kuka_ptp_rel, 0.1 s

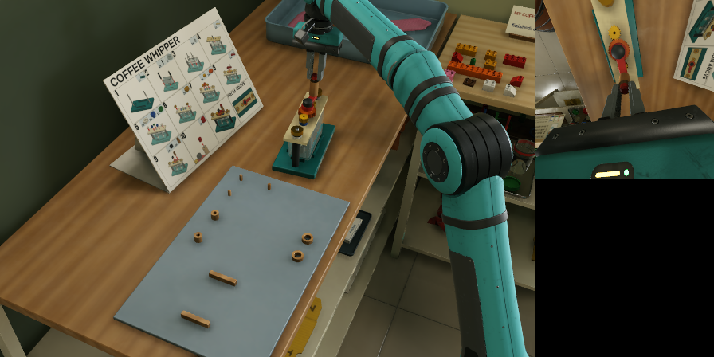R joints 62 26 61 2 94 41, 464 -743 195, 1 5 -100, 97 -22 0, 15. Camera 458 527 980, 7 -74 -67, -100 -10 1

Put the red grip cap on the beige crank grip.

GRIP(0.0)
